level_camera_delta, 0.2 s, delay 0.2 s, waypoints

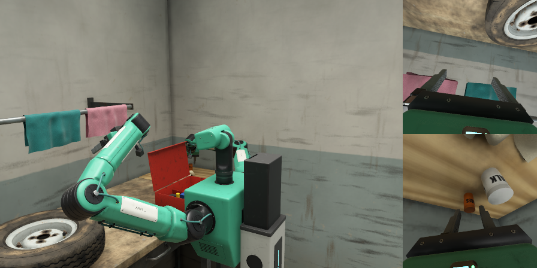R -87 593 2187, -6 87 50, -99 1 -13, 45. L -392 272 1253, -73 50 46, -53 0 -85, 110. Base. Camera 656, 0 17 98, 100 2 0

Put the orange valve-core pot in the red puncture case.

R498520508499500501497 L500500499 B500500500
